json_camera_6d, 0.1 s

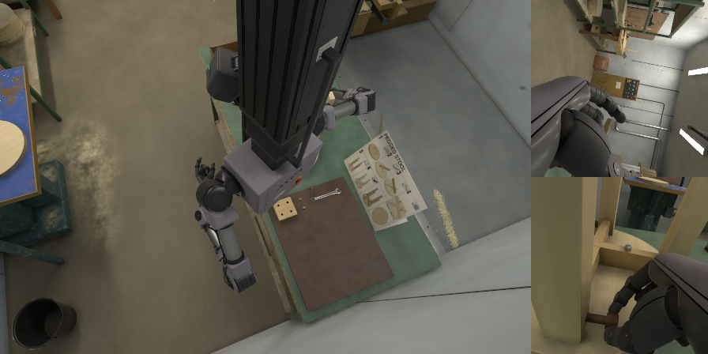R 250 -260 1761, -7 75 66, -99 -1 -10, 5, tips 15 33 125, 22 61 125, 5 45 65, -12 42 57, -28 39 52. L -255 -63 1358, 25 -94 -25, 74 35 -58, 40, tips 15 -9 125, 24 -84 126, 5 -43 74, -11 -40 66, -27 -37 59. Base. Camera 2409, 5 -40 -92
{"right": {"position": [0.250, -0.260, 1.761], "rotation": [0.070, 0.666, -0.742, -0.995, -0.008, -0.101], "gripper": 0.005, "thumb": [0.015, 0.033, 0.125], "index": [0.022, 0.061, 0.125], "middle": [0.005, 0.045, 0.065], "ring": [-0.012, 0.042, 0.057], "little": [-0.028, 0.039, 0.052]}, "left": {"position": [-0.255, -0.063, 1.358], "rotation": [-0.628, 0.040, -0.777, 0.737, 0.349, -0.578], "gripper": 0.040, "thumb": [0.015, -0.009, 0.125], "index": [0.024, -0.084, 0.126], "middle": [0.005, -0.043, 0.074], "ring": [-0.011, -0.040, 0.066], "little": [-0.027, -0.037, 0.059]}, "base": [0.000, 0.000, 0.000]}

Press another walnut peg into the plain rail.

{"right": {"position": [0.251, -0.260, 1.759], "rotation": [0.070, 0.666, -0.743, -0.995, -0.008, -0.101], "gripper": 0.006, "thumb": [0.015, 0.032, 0.124], "index": [0.022, 0.061, 0.125], "middle": [0.005, 0.045, 0.065], "ring": [-0.012, 0.043, 0.057], "little": [-0.028, 0.039, 0.052]}, "left": {"position": [-0.255, -0.063, 1.358], "rotation": [-0.628, 0.040, -0.777, 0.737, 0.349, -0.578], "gripper": 0.040, "thumb": [0.015, -0.009, 0.125], "index": [0.024, -0.084, 0.126], "middle": [0.005, -0.043, 0.074], "ring": [-0.012, -0.040, 0.065], "little": [-0.027, -0.037, 0.060]}, "base": [0.000, 0.000, 0.000]}
